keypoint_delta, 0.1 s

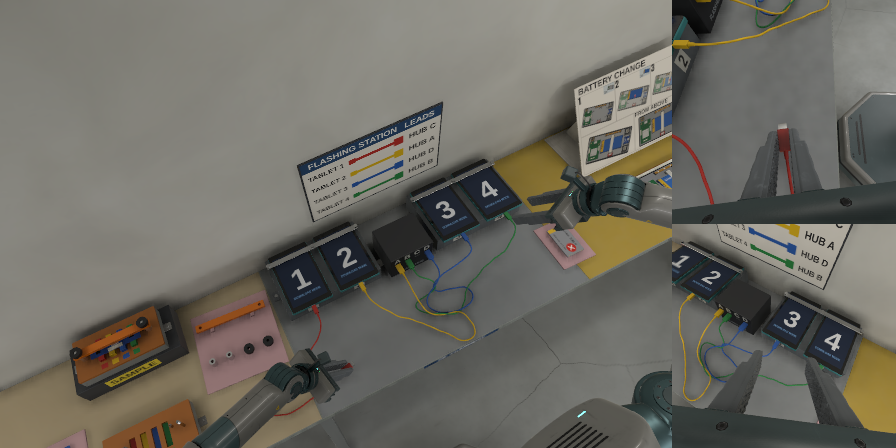R 349 1068 685, -47 78 42, 66 0 75, 58. L -127 1329 388, 45 82 35, 60 0 -80, 15. Base. Camera 2179, -10 84 53, 99 11 0

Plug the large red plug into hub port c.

R500500500 L538454519475500537487500508 B500500500
